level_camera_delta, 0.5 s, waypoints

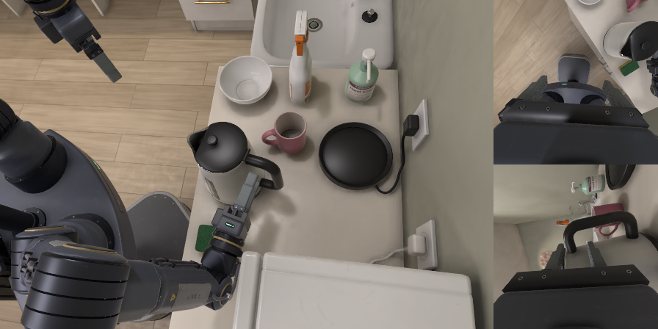R -81 676 229, 38 0 93, -6 100 3, 45. L -345 472 426, 0 100 0, 61 0 -79, 110. Camera 840, -13 92 37, 99 14 0

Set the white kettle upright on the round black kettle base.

R500553501500500500500 L500500500
